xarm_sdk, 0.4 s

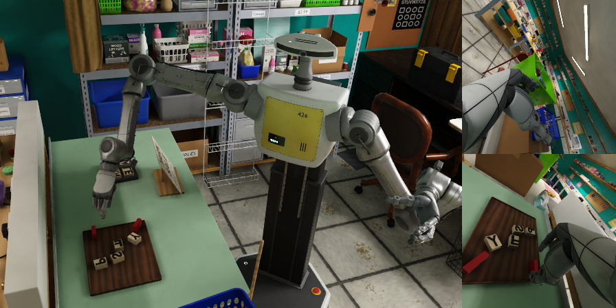R 535 -539 120, 7 -8 -99, 93 35 4, 32, tips 13 17 134, 16 84 135, 7 47 80, -11 44 71. L 484 437 468, 74 -67 12, -67 -70 24, 104, tips 9 10 133, 25 -112 135, 6 -113 135, -11 -113 131. Base. Camera 1507 389 1199, -77 -35 -53, -44 90 6
right.set_servo_cartesian([535.3, -539.1, 120.1, 177.7, 5.5, 110.5])
right.set_gripper_position(261)
right.move_thumb(13.1, 17.4, 133.9)
right.move_index(16.1, 84.2, 135.4)
right.move_middle(7.0, 46.7, 79.8)
right.move_ring(-10.7, 43.5, 71.4)
left.set_servo_cartesian([484.4, 437.2, 468.0, 64.2, -74.3, 72.9])
left.set_gripper_position(850)
left.move_thumb(8.8, 9.9, 133.1)
left.move_index(24.9, -112.5, 134.8)
left.move_middle(6.5, -112.5, 135.3)
left.move_ring(-11.4, -113.3, 131.3)
base.move(0.0, 0.0, 0.0)

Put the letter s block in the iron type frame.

right.set_servo_cartesian([593.1, -473.5, 102.3, 177.8, 2.1, 85.4])
right.set_gripper_position(260)
right.move_thumb(12.8, 16.9, 133.9)
right.move_index(16.2, 84.4, 135.4)
right.move_middle(6.2, 46.7, 79.4)
right.move_ring(-10.7, 43.6, 70.9)
left.set_servo_cartesian([484.6, 437.4, 467.8, 63.9, -74.3, 73.2])
base.move(-0.1, 0.0, 0.0)
